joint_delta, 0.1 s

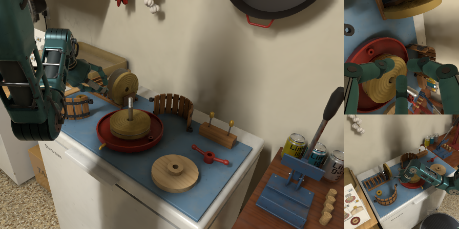R joints -30 5 118 0 -98 83, 480 120 172, 66 -36 -67, 22 -75 62, 21, tips 0 -21 151, 15 9 151, -15 9 151. Torso joints 811. Base. Camera -188 -418 611, 78 30 -54, 41 -91 8

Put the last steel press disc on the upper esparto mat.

R533571429573551593494t500499501i504502501m497502501 B500500500
